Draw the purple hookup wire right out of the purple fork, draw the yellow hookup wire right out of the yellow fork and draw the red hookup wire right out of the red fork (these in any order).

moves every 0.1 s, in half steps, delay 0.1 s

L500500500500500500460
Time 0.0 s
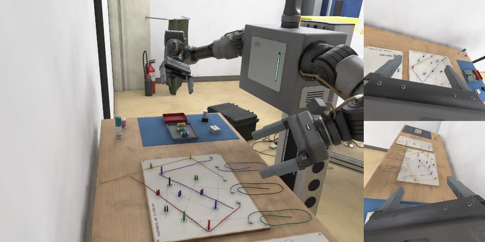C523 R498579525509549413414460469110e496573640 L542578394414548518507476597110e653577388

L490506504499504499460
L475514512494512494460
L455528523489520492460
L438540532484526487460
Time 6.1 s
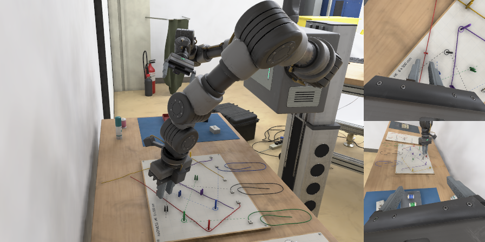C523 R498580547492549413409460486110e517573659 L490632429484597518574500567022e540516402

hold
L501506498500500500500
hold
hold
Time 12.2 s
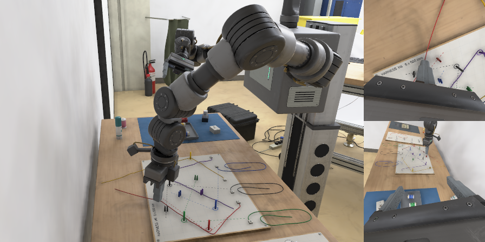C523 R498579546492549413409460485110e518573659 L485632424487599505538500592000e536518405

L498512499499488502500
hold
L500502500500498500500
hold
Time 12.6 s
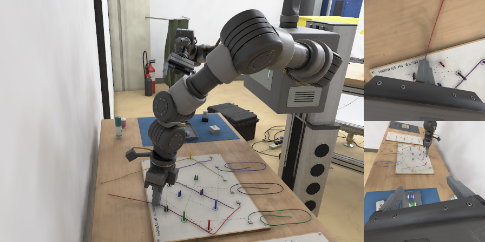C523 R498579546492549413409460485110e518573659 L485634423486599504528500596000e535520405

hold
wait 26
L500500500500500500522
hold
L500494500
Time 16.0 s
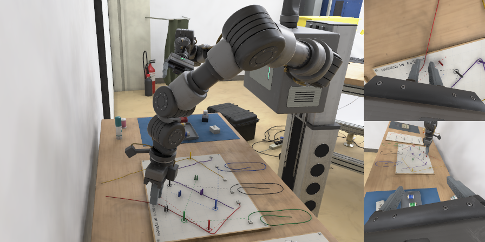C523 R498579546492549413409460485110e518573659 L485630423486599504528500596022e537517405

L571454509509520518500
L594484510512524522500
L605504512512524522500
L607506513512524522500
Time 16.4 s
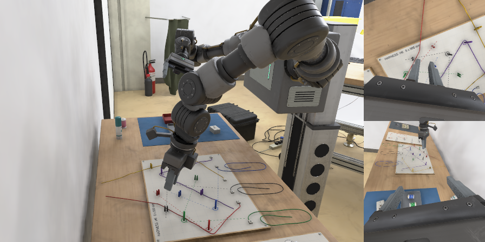C523 R498579546492549413409460485110e518573659 L497620424476596512540499592022e554511393

L608506514512524522500
L605506515512524522500
L589506511509520518500
L568506509508516513500
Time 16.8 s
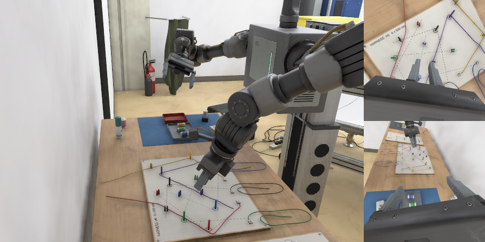C523 R498579546492549413409460485110e518573659 L518621427464590524554500584022e583522378

L538504508506510506500
hold
hold
hold
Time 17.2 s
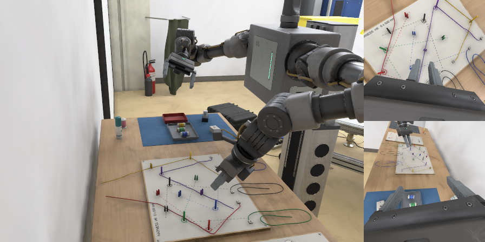C523 R498579546492549413409460485110e518573659 L527622428460586531561500579022e600536374

hold
hold
hold
hold
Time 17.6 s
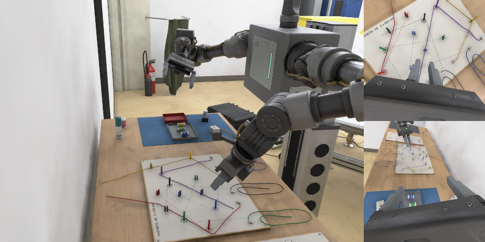C523 R498579546492549413409460485110e518573659 L527622428460587530561500580022e600535374

L500500500
hold
hold
L497508501493500493500
L489520505487500484500
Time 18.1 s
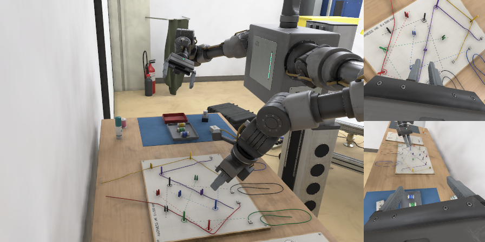C523 R498579546492549413409460485110e518573659 L527622428461587530561500580022e600535374

L482530512481500475500
L479536517478500471500
L483536515478500471500
L489536509482500473500
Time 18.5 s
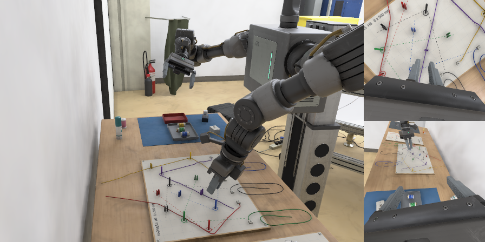C523 R498580546492549413409460486110e517573659 L524627430474595520560500580022e573520381

L495534504488500482500
L499528502
L500518500498500499500
hold
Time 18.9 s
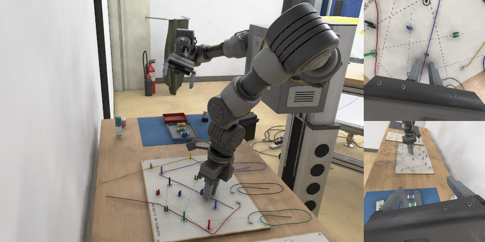C523 R498580546492549413409460486110e517573659 L523634431486599511560500580022e554517391

hold
hold
L501504498500500500478
hold
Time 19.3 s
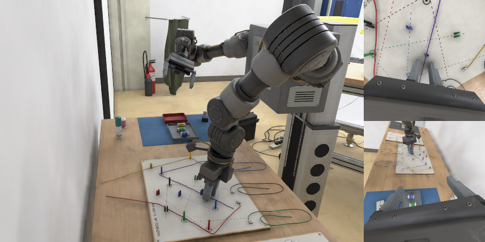C523 R498579546492549413409460486110e518573659 L523635431486599510560500580022e554517391

hold
L500504500
hold
hold
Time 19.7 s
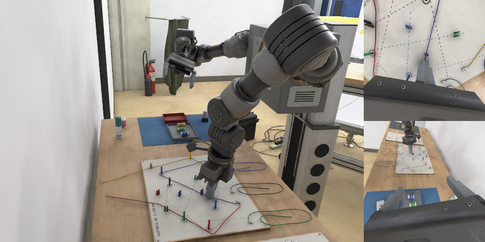C523 R498579547492549413409460486110e518573659 L523635431486599510560500580000e554518391

L498500499
L497486501
L496468502
L499446509500498500500
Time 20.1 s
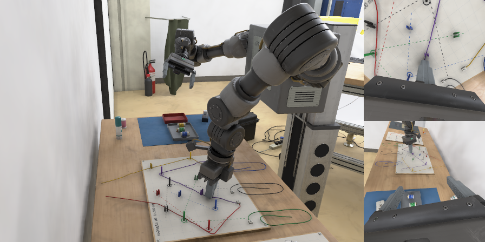C523 R498579546492549413409460485110e518573659 L523633431486599510560500580000e554517391

L502438516500496500500
L508454527500494500500
L515480532500494500500
L513498523
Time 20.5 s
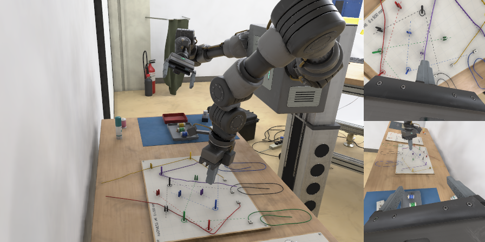C523 R498579546492549413409460485110e518573659 L524623435486598510558500581000e556509393

hold
hold
L500500500
hold
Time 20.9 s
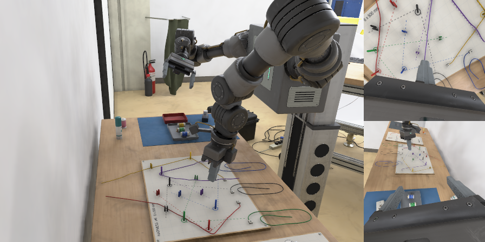C523 R498579546492549413409460485110e518573659 L525623437486598510557500582000e555508394

hold
hold
L499500502
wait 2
L499500502
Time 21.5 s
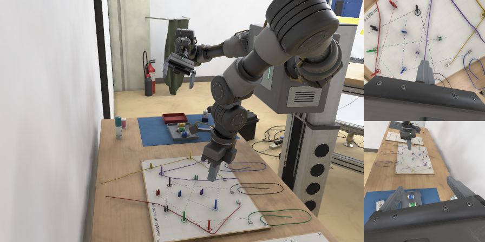C523 R498579546492549413409460485110e518573659 L525624437486598510557500582000e554508394

hold
hold
L509502516500496500500
L516508530500494500500
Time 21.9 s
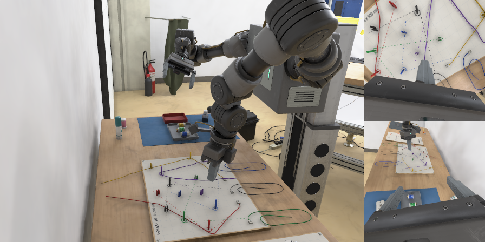C523 R498579546492549413409460485110e518573659 L524624438486598510557500582000e554508395

L519530529500492500500
L513552516500490500500
L511554502
L507542497
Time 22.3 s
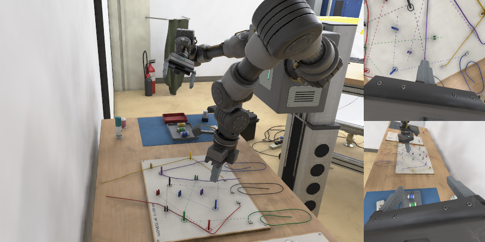C523 R498579547492549413409460486110e518573659 L527629442485599509553500585000e548512397

L504522498
hold
hold
hold
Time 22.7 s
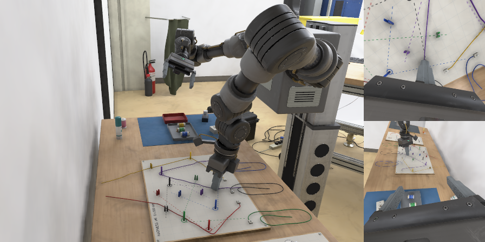C523 R498579546492549413409460485110e517573659 L528634442485598509552500585000e546517396

hold
R491506482501508496460 L500498500500500500522
R479516462501516491460 L500494500
R468526440500524486460 L500476500
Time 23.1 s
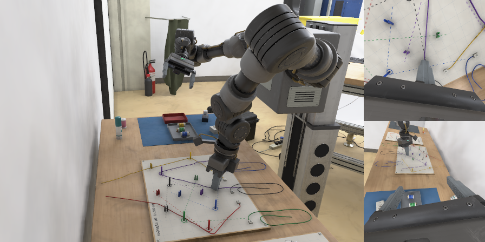C523 R498580546491550414409461487109e517573658 L528634442485598509552500586000e546517396

R459532427501530481460 L498452496
R457536421502534479460 L489426488503496507500
R459536420503536481460 L477414477507494514500
R462538417505536482471 L456424459510490521500
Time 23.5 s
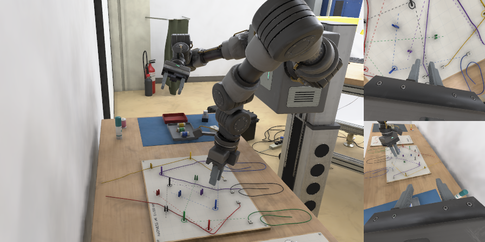C523 R490586532482552416404472504051e508578644 L527626441484598509551500586022e551510396

R464536414505536482500 L437442439512490522500
R464534414506536480500 L423456428511488524500
R464530416506536480500e459474396 L419460427512490525500
R468528419508538481500e460458390 L422460429512490525500
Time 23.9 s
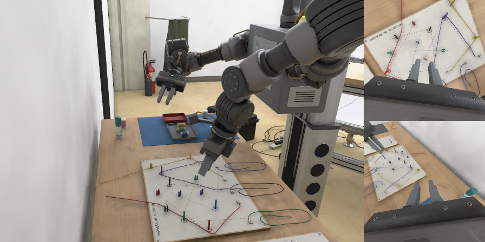C523 R483593516470557424405485526022e499580623 L516613431469594515545501589022e572508386

R470530418507538483500e468456390 L424458430511490524500
R474532416507538483500e474452387 L436464441510490521500
R471538416508538484500e483456381 L450472452508492517500
R472540419508538484500e494468379 L472484474
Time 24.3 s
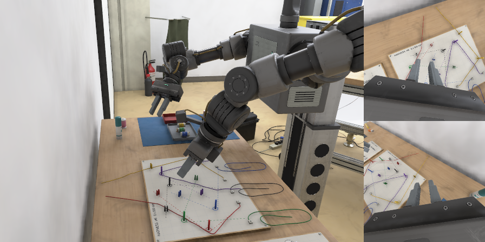C523 R477599499460565435413495548022e493572602 L501605418453586519539500592022e583514380

R477544420509538487500e502464377
R478548421509538487500e512468376 L497498501
R477550422508538488500
R479556424508538488500
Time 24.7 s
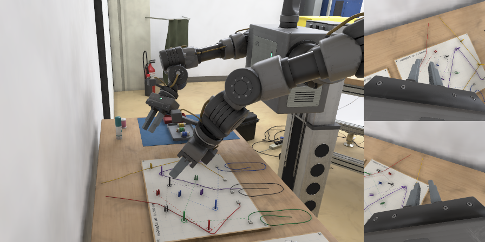C523 R472608483453573450427500569022e493565578 L498603414450584520537500593022e584516380

R480558425508538488500
R483552436507534493500
R487542451506526494500
R493524474502516497500e530508451
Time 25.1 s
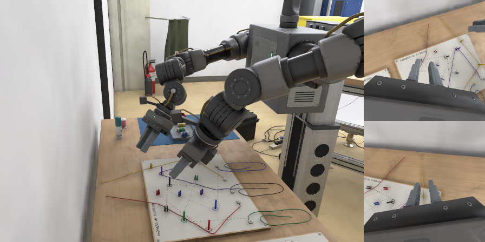C523 R468619469448579467446500584022e501564554 L498603414450584520537500593022e584516380

R498510492
R499502502
hold
hold
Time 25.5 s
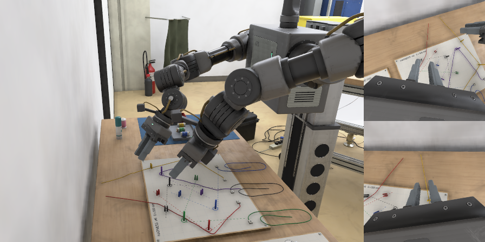C523 R467622465448580471452500588022e505565548 L498603414450584520537500593022e584516380

R494514494
R487532491
R485550490
R488556492
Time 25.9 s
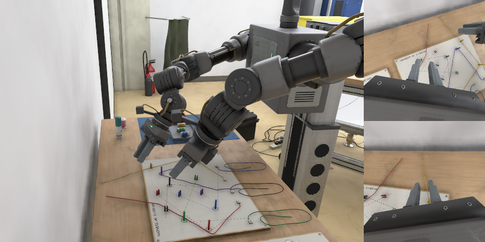C523 R466625465447580471452500588022e506566547 L498603414450584520537500593022e584516380

R495548497
R498534499
R500518500
hold
